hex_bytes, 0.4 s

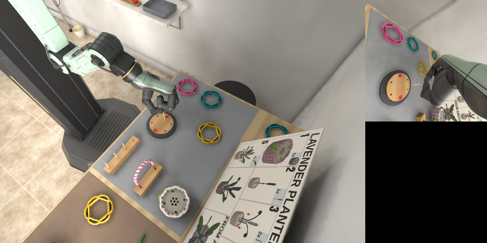R -75 595 382, 8 89 -45, 98 1 18, 0, tips 22 46 129, 25 64 131, 8 53 78, -14 51 69. Camera 700, -2 86 51, 100 2 0

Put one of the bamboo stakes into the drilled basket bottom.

8B38DD8D27ED7FA7D8FFF800800800800800800800800800800800800
